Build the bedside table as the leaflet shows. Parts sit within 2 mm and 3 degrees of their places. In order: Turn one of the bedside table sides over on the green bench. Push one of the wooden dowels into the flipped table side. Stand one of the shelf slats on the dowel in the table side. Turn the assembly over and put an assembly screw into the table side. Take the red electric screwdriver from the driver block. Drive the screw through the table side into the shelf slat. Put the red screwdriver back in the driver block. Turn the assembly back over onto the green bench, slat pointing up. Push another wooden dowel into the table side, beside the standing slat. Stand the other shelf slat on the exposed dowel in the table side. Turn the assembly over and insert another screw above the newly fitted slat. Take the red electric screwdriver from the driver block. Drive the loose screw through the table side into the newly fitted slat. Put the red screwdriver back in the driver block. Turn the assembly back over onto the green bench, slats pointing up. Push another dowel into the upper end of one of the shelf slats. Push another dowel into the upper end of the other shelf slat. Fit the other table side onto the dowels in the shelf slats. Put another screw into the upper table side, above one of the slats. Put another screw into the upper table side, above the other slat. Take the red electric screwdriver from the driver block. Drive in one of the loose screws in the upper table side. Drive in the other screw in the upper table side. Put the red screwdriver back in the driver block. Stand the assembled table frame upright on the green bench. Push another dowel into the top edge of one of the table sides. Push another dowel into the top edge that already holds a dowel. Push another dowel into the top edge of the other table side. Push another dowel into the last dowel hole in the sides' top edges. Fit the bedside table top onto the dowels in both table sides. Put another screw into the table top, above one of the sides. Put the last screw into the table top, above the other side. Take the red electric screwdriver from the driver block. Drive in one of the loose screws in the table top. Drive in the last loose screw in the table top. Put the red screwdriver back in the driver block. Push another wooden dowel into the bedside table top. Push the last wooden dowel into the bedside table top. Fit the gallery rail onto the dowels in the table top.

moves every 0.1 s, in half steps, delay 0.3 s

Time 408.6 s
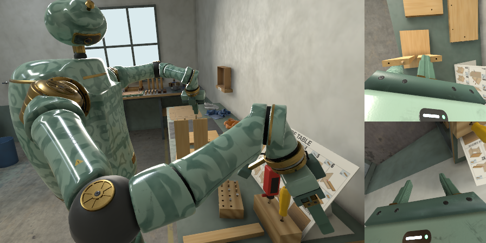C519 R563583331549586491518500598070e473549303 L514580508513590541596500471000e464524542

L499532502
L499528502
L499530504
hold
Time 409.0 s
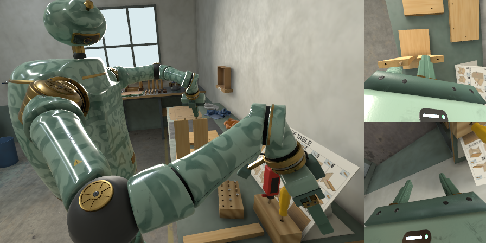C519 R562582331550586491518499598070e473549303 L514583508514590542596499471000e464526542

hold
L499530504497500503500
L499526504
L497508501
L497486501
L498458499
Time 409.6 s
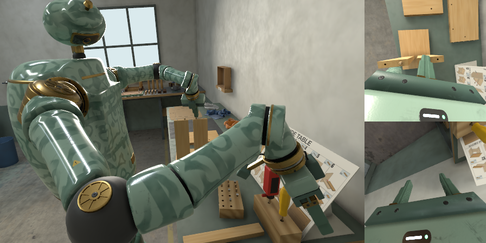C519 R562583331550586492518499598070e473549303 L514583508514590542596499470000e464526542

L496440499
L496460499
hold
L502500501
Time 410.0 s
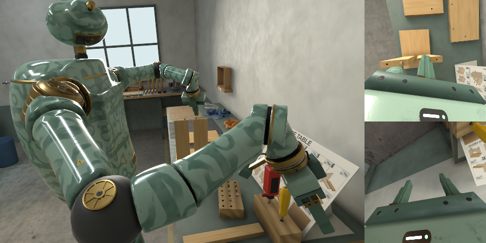C519 R563583331549587491518500598070e473549303 L514577508513590541596500470000e464521543

hold
hold
L498498499 B502506506
B506517515
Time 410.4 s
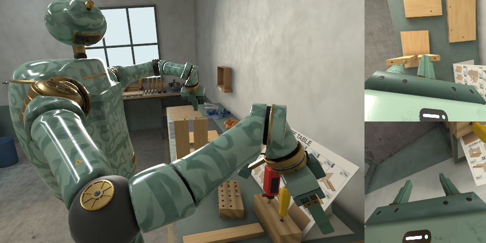C519 R563583331549587491518500598070e473549303 L514574508513590541596500470000e463520542

B511529526
B514540536
B517549544
B519555549
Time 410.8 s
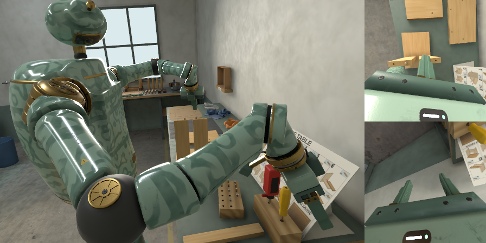C519 R566583339550586493515499599070e479549312 L512573514512590542596500473000e460520551

B520558552
B520560554
B520559553
B519555549
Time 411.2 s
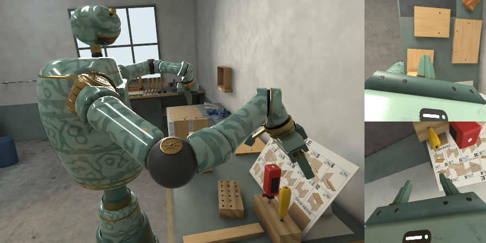C519 R581583385550587500501499600070e500549348 L504574551506590542599500487000e446520581

B517549544
B514540537
B510530528
B507519517
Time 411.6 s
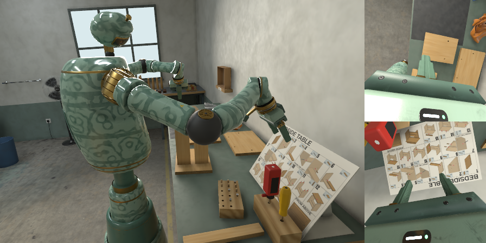C519 R590583438550587507486500599070e515549387 L488574590499591542600500502000e427520610

hold
B502503503
B505505506
B509509511
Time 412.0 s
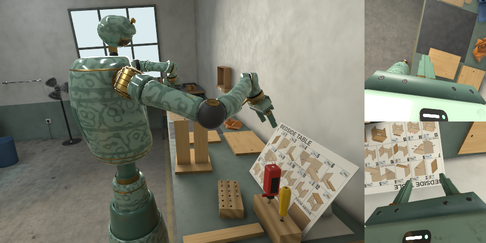C519 R591582463549587511479500598070e519549402 L478574608496591542600500510000e418520619

B513513516
B516517520
B519520523
B521523526
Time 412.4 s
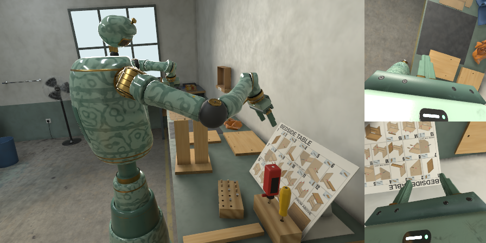C519 R593583467549586512477499597070e521549406 L477574609495590543599500511000e417520622

B523525529
B524527531
B526529533
B527530533
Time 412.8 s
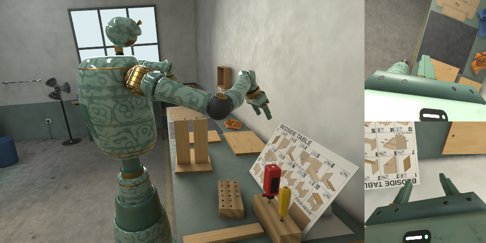C519 R597583495548586516469499595070e532549431 L470574627492590542598500519000e408520636

B527530534
B527530534
B526529533
B526528532
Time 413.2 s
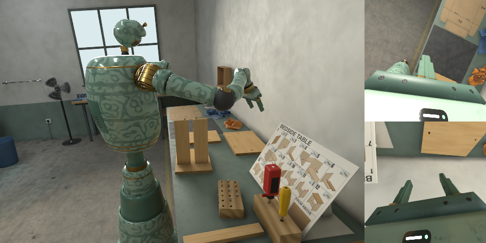C519 R599583530546587520460500592070e541549460 L460574649488590541596500529000e397520652

B524526530
B522524528
B519522525
B517518521
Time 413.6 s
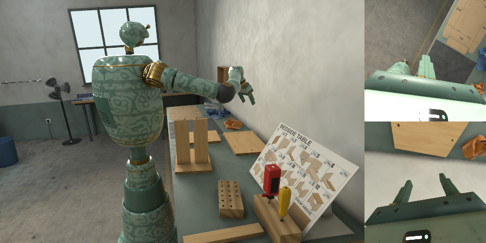C519 R598583564544587525451500587070e547549488 L447574669484590539592500538000e385520665

B514515517
B511511513
B507508509
B504504505
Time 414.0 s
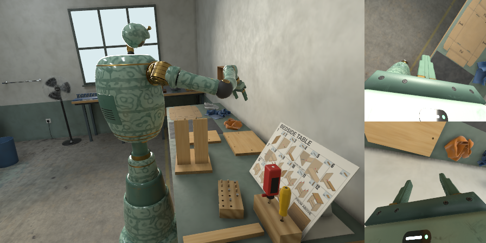C519 R594583589542587528445500583070e549549508 L437574683481591538589500545000e376520673

hold
hold
hold
hold
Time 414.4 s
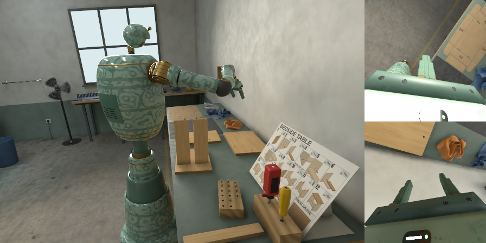C519 R593583597541587529443500582070e550549513 L433574687480591538588500547000e373520675

hold
R482524503494488506500 L517518480497504497500
R465554506487474515490 L537536455493510496540
R451580510481462521500 L554552435489514495540
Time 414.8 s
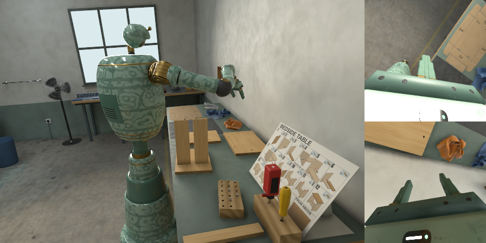C519 R593583597541586529443500582070e549549513 L434574687480590538588500547000e373520675

R440594513480454525500 L564564424486516491540
R431598512479450527500 L567568420487516489523
R428600509479448527500 L566568416487516489500
R429598507481448528500 L567566414487516489500
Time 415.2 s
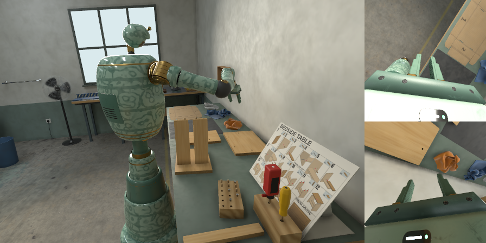C519 R585596598524593526426500568060e548554517 L443583676486593534592499540047e383526676

R427598505483448528500 L567566414487516489500
R426598502485446527500 L565566411485516487500
R427592500488448526500 L563566411487516488500e552568474
R435576499491456522500 L563564411487514488500e553572466
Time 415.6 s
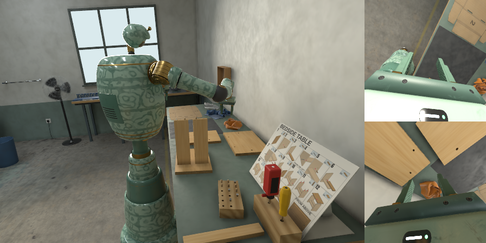C519 R570618600495599515407490535060e545562526 L457598658496597525596496529060e397538674

R453556498493468515500 L563562411490514486500
R473532498498482508500 L562562408490514486500
R490510497499494502500 L560562408490514486500
L561562406490512486500
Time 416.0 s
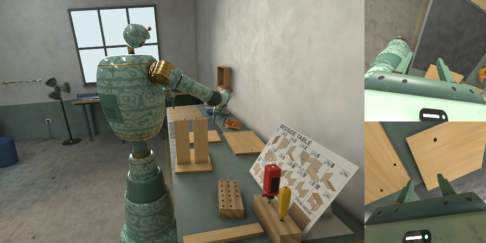C519 R557635601476597503403476505060e540568535 L470611642505598517598492520060e406549669

L559560405492512485500
L559560405492512485500
L556556408492512485500
R500498500 L546548420494510486500
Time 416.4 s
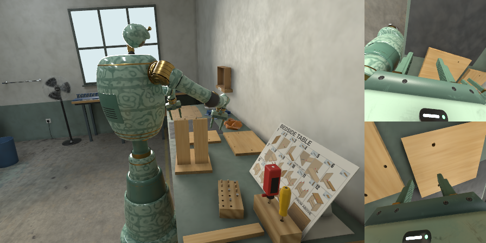C519 R553639600473596500404473497060e538570537 L485626620516598508598483510060e419565655

L536536440495506488500
L518520468
L505506491
hold
